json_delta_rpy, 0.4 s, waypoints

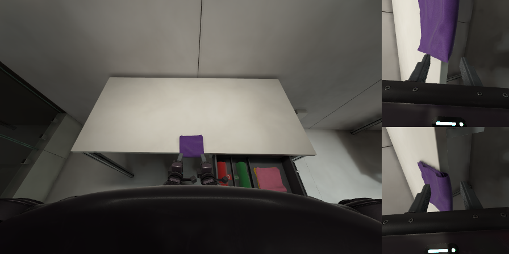R 354 -65 902, 83 10 -55, -55 1 -84, 53. L 358 54 904, 83 -13 -55, -55 0 -83, 53. Base. Head 0 58. Camera 120 0 1641, 53 0 -85, 0 -100 0

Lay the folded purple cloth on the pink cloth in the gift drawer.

{"right": {"position": {"x": 19.5, "y": 0.9, "z": -17.4}, "rotation": {"roll": 0.0, "pitch": -1.0, "yaw": 0.0}}, "left": {"position": {"x": 18.9, "y": 0.2, "z": -18.0}, "rotation": {"roll": 0.0, "pitch": -1.0, "yaw": -0.4}}, "base": {"forward": 0.1, "left": 0.1, "turn_left": 0.0}, "head": {"pan": 0.0, "tilt": -0.1}}
